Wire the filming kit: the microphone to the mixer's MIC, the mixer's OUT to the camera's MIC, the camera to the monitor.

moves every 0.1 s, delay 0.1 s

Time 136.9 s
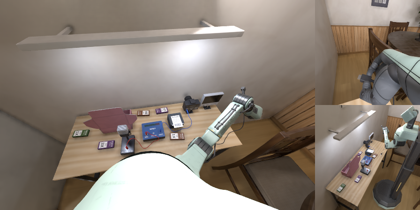C550 R651654364519587546593499463007t523537628i524572631m508555575r486551568e550637292

R473552533501485500500
R470551531500485500500
R465549530500485500500
R461548527501484501500
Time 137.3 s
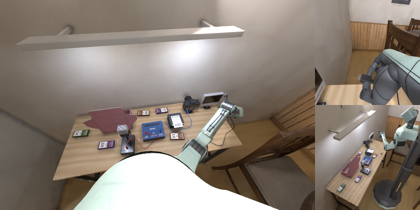C550 R639675379508587549599499485007t523537628i524572631m508555575r486551568e544642291

R458545525501484501500
R461540520501485500500
R465534517500487500500
R474525512500491501500
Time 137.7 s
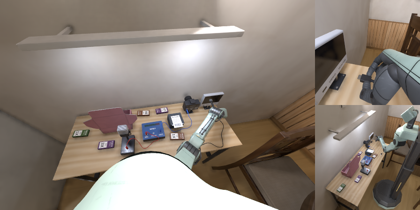C550 R623693389497587549600499508007t523537628i524572631m508555575r486551568e537647290

R482516508501494501500
R491508503
Rt501506498i501492496
Rt501503499i501495497
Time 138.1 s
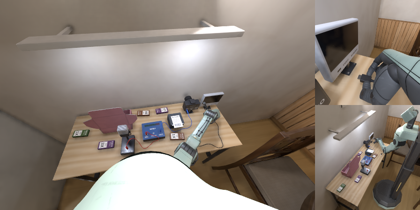C550 R614701393492587549598499518007t523537628i524572631m508555575r486551568e535648289

hold
Rt500503499
hold
R500500501
